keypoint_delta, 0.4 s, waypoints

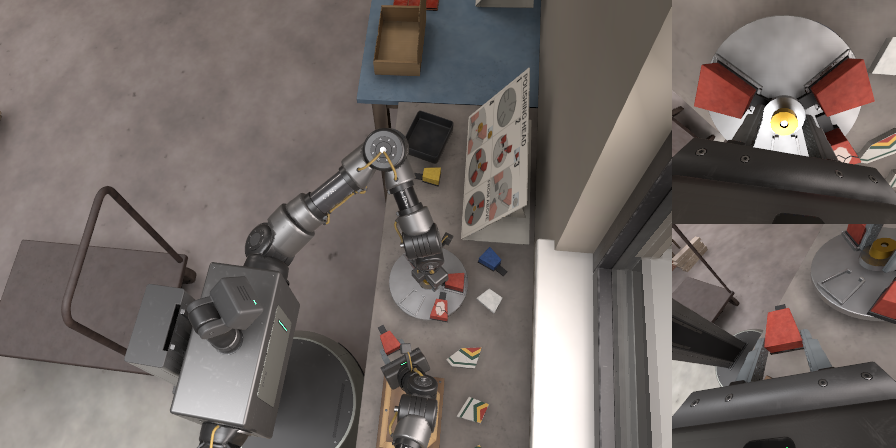R -73 1726 395, -33 66 68, 89 -1 45, 46. L 30 1736 590, 0 100 0, 60 0 -80, 54. Camera 1799, -12 91 40, 99 13 0

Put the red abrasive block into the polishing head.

R472479513558505533551503493 L500497500494501507505501492
